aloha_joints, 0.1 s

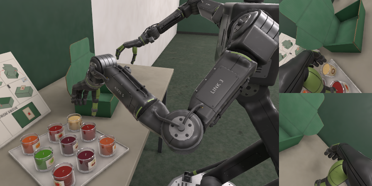R joints -65 122 35 97 8 -5 97, 579 -303 930, 31 13 -94, 87 37 33, 75, tips 15 2 125, 21 92 125, 4 92 125, -12 92 122, -27 91 109. L joints 34 39 -26 101 50 -70 -10, 543 227 890, 13 6 -99, -79 61 -7, 75, tips 14 -2 124, 21 -92 125, 4 -92 125, -12 -92 121, -27 -90 109. Torso joints 420. Base. Camera 194 819 1257, 23 -88 -42, -96 -26 2
[0.585, 0.689, -0.461, 1.764, 0.877, -1.230, -0.178, 0.78, 0.014, -0.002, 0.124, 0.021, -0.092, 0.125, 0.004, -0.092, 0.125, -0.012, -0.092, 0.121, -0.027, -0.090, 0.109, -1.129, 2.130, 0.609, 1.688, 0.132, -0.085, 1.688, 0.78, 0.015, 0.002, 0.125, 0.021, 0.092, 0.125, 0.004, 0.092, 0.125, -0.012, 0.092, 0.122, -0.027, 0.091, 0.109, 0.420, 0.000, 0.000, 0.000]

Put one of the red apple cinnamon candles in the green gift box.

[0.537, 0.702, -0.412, 1.810, 0.785, -1.288, 0.057, 0.78, 0.014, -0.001, 0.124, 0.021, -0.091, 0.125, 0.004, -0.093, 0.125, -0.012, -0.092, 0.121, -0.028, -0.093, 0.108, -1.129, 2.130, 0.609, 1.688, 0.132, -0.085, 1.689, 0.78, 0.015, 0.002, 0.125, 0.021, 0.092, 0.125, 0.004, 0.092, 0.126, -0.012, 0.092, 0.122, -0.028, 0.094, 0.107, 0.420, 0.000, 0.000, 0.000]
